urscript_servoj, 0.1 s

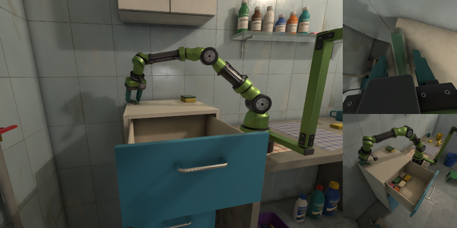R joints 15 43 -5 54 -41 75 31, 567 -255 224, 22 -45 -87, -90 -44 0, 50. Camera 541 637 337, -20 -95 -22, -98 21 -2
servoj([0.2543, 0.7506, -0.0816, 0.9391, -0.7189, 1.3054, 0.5465])
rq_move(120)

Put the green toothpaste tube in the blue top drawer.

servoj([0.2543, 0.7503, -0.0811, 0.9555, -0.7150, 1.2861, 0.5591])
